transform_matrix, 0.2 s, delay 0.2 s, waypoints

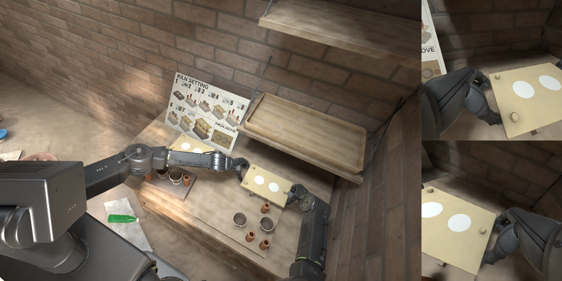R 630 -404 64, 1 36 -93, 100 -8 -2, 68, tips 3 1 104, 11 83 104, 2 80 105, -10 78 102, -23 79 90. L 637 -203 62, 2 -60 -80, -100 -8 3, 69, tips 2 0 103, 12 -83 104, 2 -81 105, -11 -79 102, -23 -76 91. Base. Camera 98 -270 897, 58 28 -77, 49 -87 5
right matrix: 0.085 0.996 0.014 0.630 0.927 -0.084 0.365 -0.404 0.365 -0.018 -0.931 0.064; gripper: 0.068; thumb: 0.003 0.001 0.104; index: 0.011 0.083 0.104; middle: 0.002 0.080 0.105; ring: -0.010 0.078 0.102; little: -0.023 0.079 0.090
left matrix: 0.082 -0.996 0.019 0.637 -0.793 -0.077 -0.604 -0.203 0.604 0.034 -0.797 0.062; gripper: 0.069; thumb: 0.002 0.000 0.103; index: 0.012 -0.083 0.104; middle: 0.002 -0.081 0.105; ring: -0.011 -0.079 0.102; little: -0.023 -0.076 0.091
base: 0.000 0.000 0.000

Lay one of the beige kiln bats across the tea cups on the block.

right matrix: 0.075 0.997 0.014 0.615 0.926 -0.075 0.369 -0.356 0.369 -0.015 -0.929 0.114; gripper: 0.064; thumb: 0.012 0.001 0.105; index: 0.018 0.079 0.105; middle: 0.003 0.079 0.105
left matrix: 0.056 -0.998 0.008 0.609 -0.786 -0.049 -0.616 -0.173 0.615 0.028 -0.788 0.112; gripper: 0.065; thumb: 0.012 -0.001 0.105; index: 0.018 -0.079 0.105; middle: 0.003 -0.080 0.105; little: -0.024 -0.079 0.090
